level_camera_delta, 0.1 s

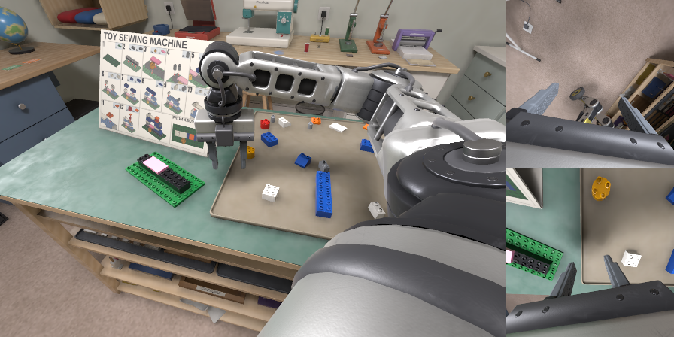R -53 326 382, 0 100 0, 100 0 3, 52. L -512 281 -250, 0 100 0, -6 0 100, 110. Base. Head -47 42. Camera 405, 0 67 74, 100 0 0

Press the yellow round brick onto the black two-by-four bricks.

R522502533500519500500 L500500500 B500500500
